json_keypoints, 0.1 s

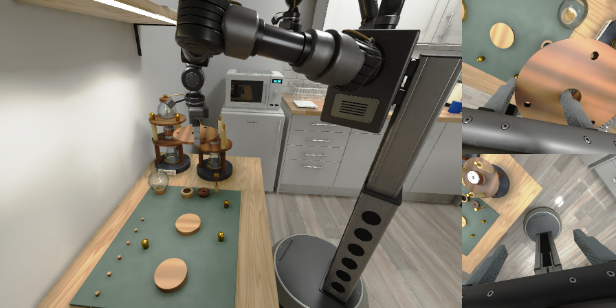R 385 -37 1327, 0 0 -100, 0 -100 0, 110. L 488 413 1052, 0 0 -100, 76 -65 0, 72. Base. Camera -37 895 1361, 53 -71 -47, -79 -61 3
{"right": {"points": [384.8, -37.2, 1446.8, 384.8, 27.7, 1326.7, 384.8, -102.3, 1326.9]}, "left": {"points": [488.1, 412.6, 1172.4, 523.3, 383.3, 1052.4, 453.3, 443.0, 1052.5]}, "base": [0.0, 0.0, 0.000]}

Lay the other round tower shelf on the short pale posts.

{"right": {"points": [384.8, -37.8, 1446.6, 384.8, 27.2, 1326.6, 384.8, -102.8, 1326.5]}, "left": {"points": [507.9, 364.7, 1200.2, 540.1, 339.4, 1080.1, 476.2, 391.1, 1080.2]}}
